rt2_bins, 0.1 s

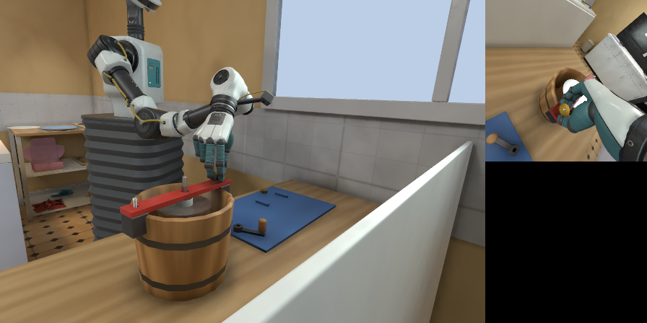R 547 -445 198, 1 1 -100, 6 -100 -1, 20, tips 15 29 124, 24 63 126, 6 63 125, -10 41 57, -21 41 52. Base. Camera 763 -989 366, -28 93 -23, 95 30 4

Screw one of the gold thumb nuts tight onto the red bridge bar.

0 129 127 128 127 128 99 241 128 128 128 128 128 128 128 128 128 128 128 128 128 128 128 128 128 128
